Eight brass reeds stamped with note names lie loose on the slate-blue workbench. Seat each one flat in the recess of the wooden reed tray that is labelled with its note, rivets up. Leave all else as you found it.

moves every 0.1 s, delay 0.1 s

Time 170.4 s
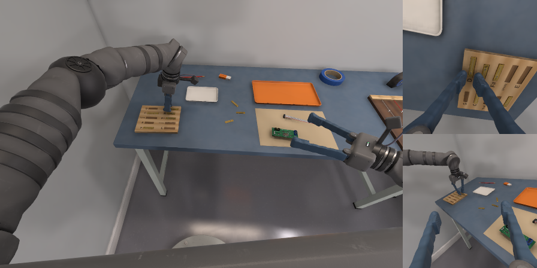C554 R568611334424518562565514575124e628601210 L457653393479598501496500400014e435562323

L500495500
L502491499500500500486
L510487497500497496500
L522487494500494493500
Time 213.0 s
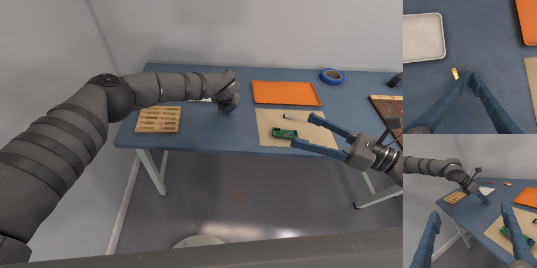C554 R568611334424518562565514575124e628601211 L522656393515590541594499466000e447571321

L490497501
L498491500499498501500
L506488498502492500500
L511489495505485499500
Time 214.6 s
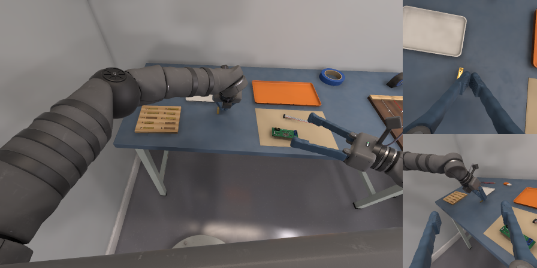C554 R568611334424518563565514575124e628601210 L518652395502590544600500494000e451567321

L483508519496500500500
L489512512497500500500
L495515504
L498511495
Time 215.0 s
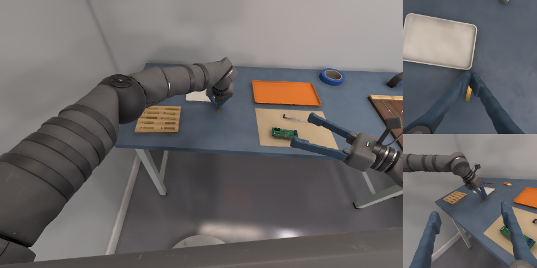C554 R568611334424518563565514575124e628601210 L512655402502592539600500494000e454570320

L498507486
L496507473499500500500
L494507462498500501500
L493507451496500501500
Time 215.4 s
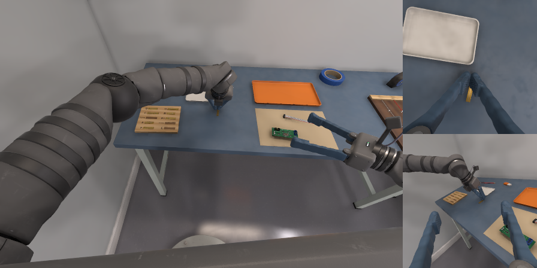C554 R568611334424518562565514575124e628601211 L512655397503592540600500494000e450570321

L492508444495500501500
L492508440
L491508440495500501500
L491508440495500501500
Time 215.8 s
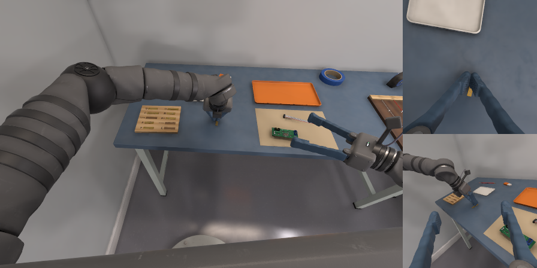C554 R568611334424518562565514575124e628601211 L510656380503593537600500494000e439566322

L491507440495500501500
L490507442495500501500
L491508445495500501500
L492507453496500501500
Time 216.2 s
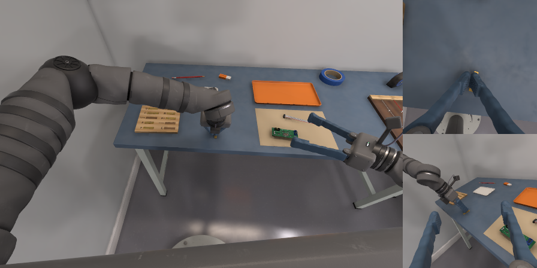C554 R568611334424518562565514575124e628601211 L507656361503594534600499494000e431562323

L494506463
L496501476498500501500
L498495489
L500493508
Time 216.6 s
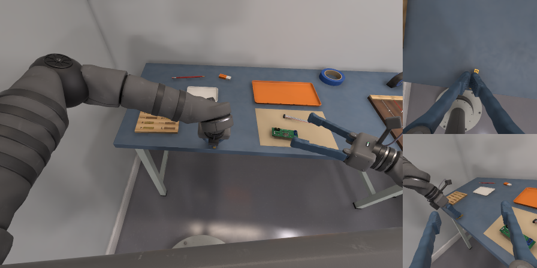C554 R568611334424518562565514575124e628601210 L506656350502595531600500494000e428561323

L503493524500500500500
L504497534501500500500
L504502536502500500500
L503506525
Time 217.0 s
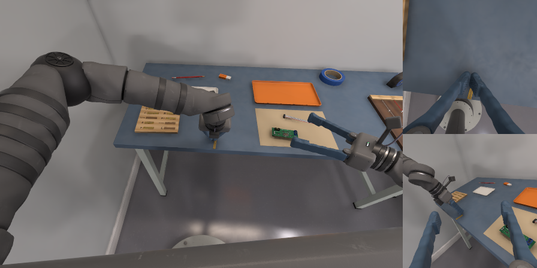C554 R568611334424518562565514575124e628601210 L506654357502595531600500494000e429561323

L501509512
L500508497
L498505488500500500500
L497501483
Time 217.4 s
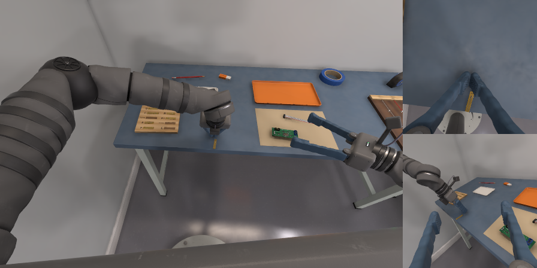C554 R568611334424518562565514575124e628600210 L507656361502595532600500494000e431563323

L497501481499500500500
L497501483499500500500
L498500488
L499495493
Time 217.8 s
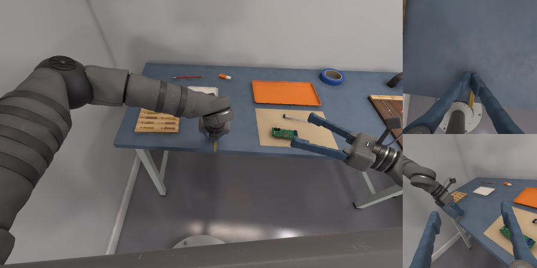C554 R568611334424518562565514575124e628601210 L506656356502595531600500494000e429562323

L500489495499500500520
L500487494495500500500
L500490487489500501500
L500497474484500501500
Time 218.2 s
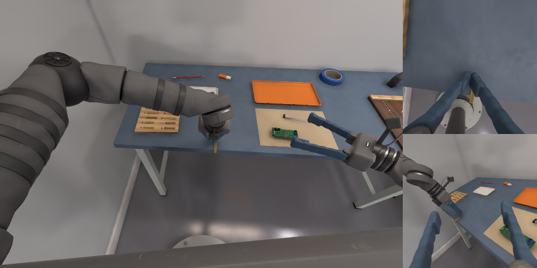C554 R568611334424518562565514575124e628601210 L506653353502596528600500494000e428561323

L500501463481500502500
L500506461481500501500
L500507468483500501500
L500506481488500501500
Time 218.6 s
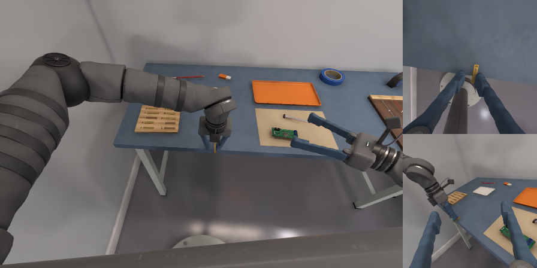C554 R568611334424518562565514575124e628601210 L506654342500600508600500494020e428561323

hold
L500501497
hold
L500500500
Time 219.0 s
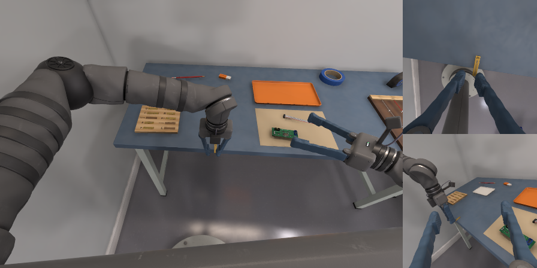C554 R568611334424518562565514575124e628601210 L506655338500600500600500494020e429563323

hold
L502501500
L506502500
L508505500
L506509501
L502510501
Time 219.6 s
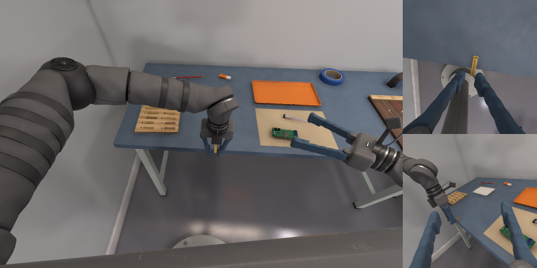C554 R568611334424518562565514575124e628601210 L507656338500600500600500494020e430563323

L501507501
L500503501500500500488
hold
hold
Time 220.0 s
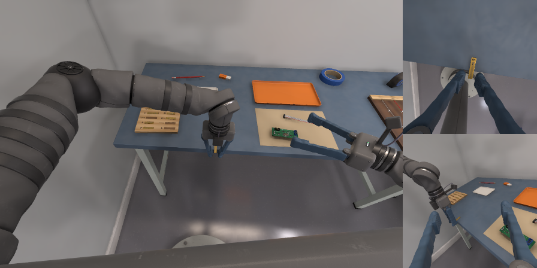C554 R568611334424518562565514575124e628601210 L508658339500600500600500494020e431565322

L500500500
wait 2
L500499500
L500496500
L498491501499505500500
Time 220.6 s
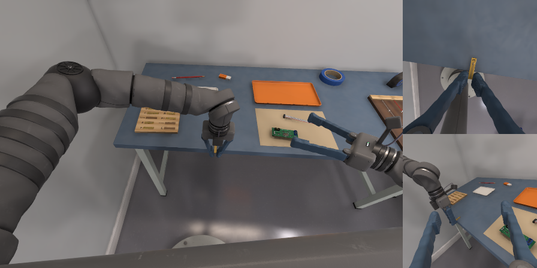C554 R568611334424518562565514575124e628601210 L508658339500600500600500494008e431565322

L493485504498514500500
L483482511497524500500
L470482518495532501500
L457485525494537502500
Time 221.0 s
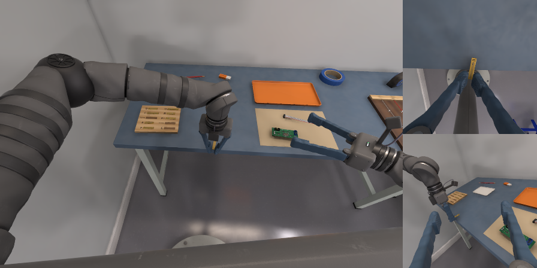C554 R568611334424518562565514575124e628601210 L505653341499600498597500475008e429561323

L449488529494539503500
L444491531495539503500
L442493532495540504500
L441496532496540505500
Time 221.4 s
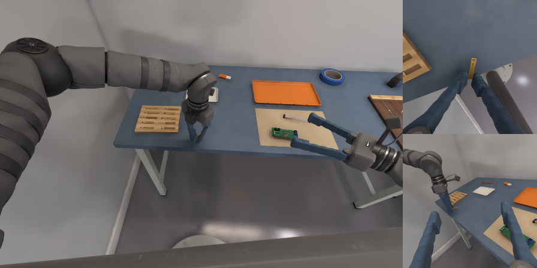C554 R568611334424518562565514575124e628601210 L487649350494600493576500435008e422554322

L441499531496540505500
L444501530497540505500
L448502527498540506500
L457504522499538506500
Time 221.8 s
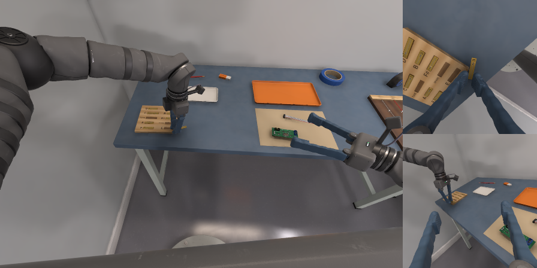C554 R568611334424518563565514575124e628601210 L467649361485599493538499407008e416549321

L467505516499534506500
L479506510500526504500
L489503505500515503500
L496501502
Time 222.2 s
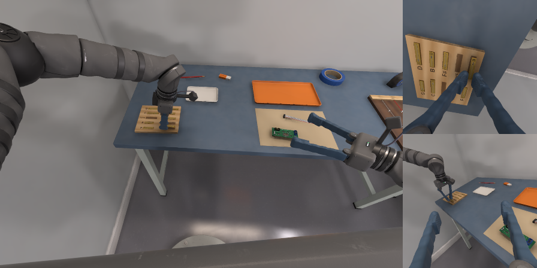C554 R568611334424518562565514575124e628601210 L456651366478598500501500400008e414547320

hold
hold
hold
L500504500
L500508500500499500500
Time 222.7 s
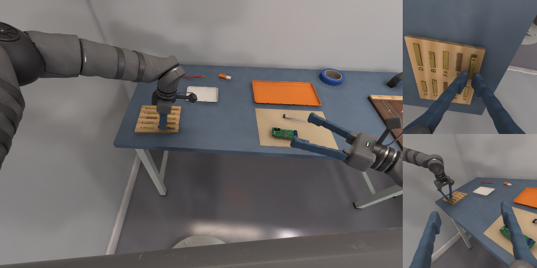C554 R568611334424518562565514575124e628601210 L456651366477597500498500400008e414547320

L501509500
hold
hold
L501501500500500499506
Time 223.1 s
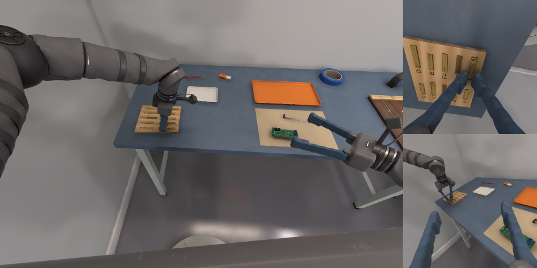C554 R568611334424518562565514575124e628601210 L456653366477597500499500400008e415548321

hold
hold
hold
hold
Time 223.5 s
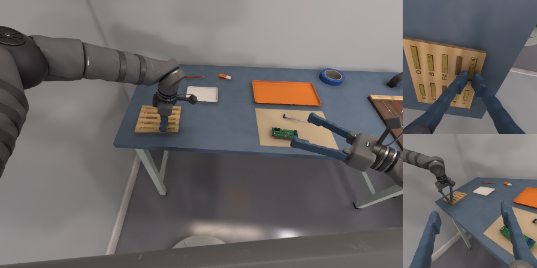C554 R568611334424518562565514575124e628601210 L456653367478597500499500400008e414548321

hold
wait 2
L500495500
L500490500501498500500
L499480500502492496500
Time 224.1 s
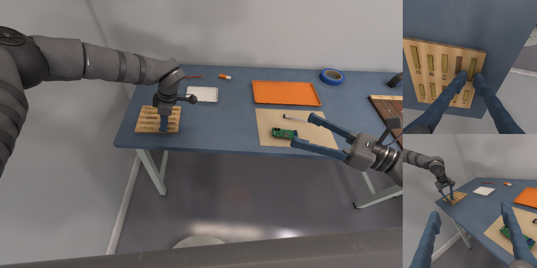C554 R568611334424518562565514575124e628601210 L456653366478597500499500400014e414548321

L497472499504483491540
L492462498507474486540
L487455495509468484540
L482450493512465483540
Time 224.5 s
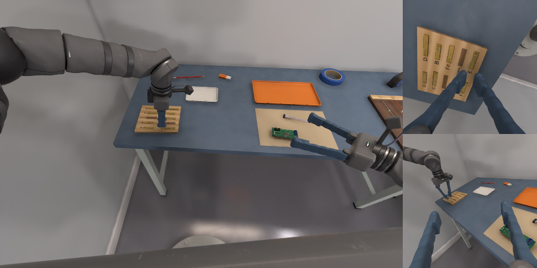C554 R568611334424518562565514575124e628601210 L455645366486599502515504401014e406544318

L479450491514464484540
L477454491515464485540
L479460492516464487540
L482469493515466489540
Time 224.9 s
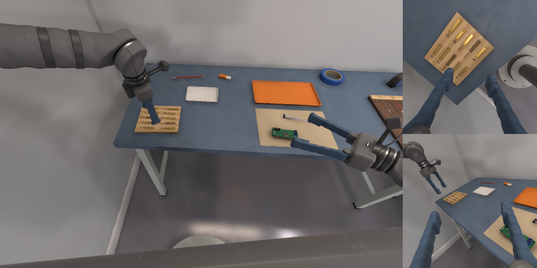C554 R568611334424518562565514575124e628601210 L448627363501599516556512418081e384538306

L486477495514471492526
L492487497509481495500
hold
L499499500501497500500
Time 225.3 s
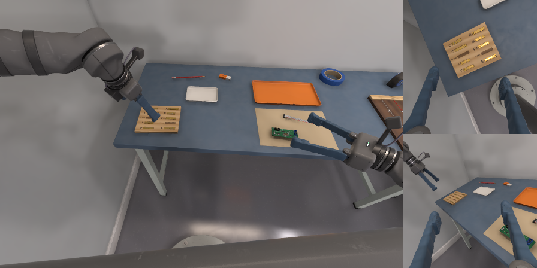C554 R568611334424518562565514575124e628601210 L443618361504594533582516445124e373536296

hold
hold
L500500500
hold
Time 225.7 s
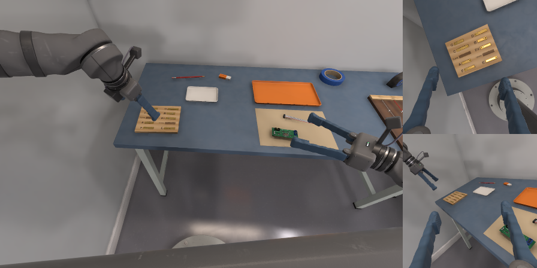C554 R568611334424518562565514575124e628601210 L443618361503594534583517447124e372536296

hold
hold
hold
hold
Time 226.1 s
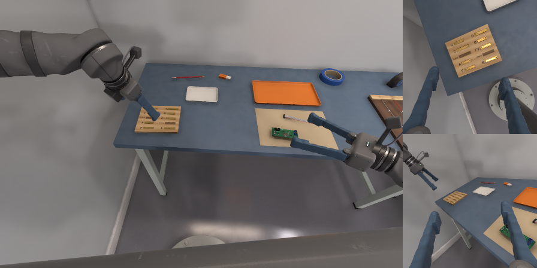C554 R568611334424518562565514575124e628601210 L443618361503594534583517447124e372536296

hold
hold
hold
hold
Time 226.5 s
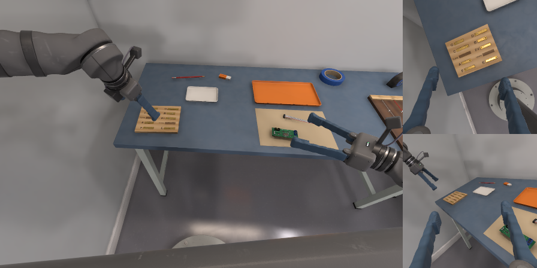C554 R568611334424518562565514575124e628601210 L443618361503594534583517447124e372536296

done
